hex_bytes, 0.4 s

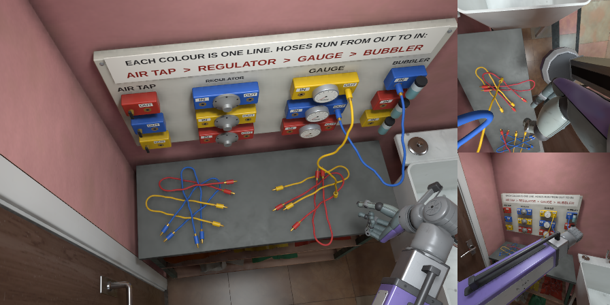R 353 1034 279, -72 47 52, 24 86 -45, 10, tips 15 27 122, 15 67 123, 6 36 87, -9 32 78, -18 32 70. Base. Camera 1277, 0 92 40, 100 0 0

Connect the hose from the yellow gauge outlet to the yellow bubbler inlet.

87489C80E8908AFA1EE4F800800800800800800800800800800800800800800800800800800
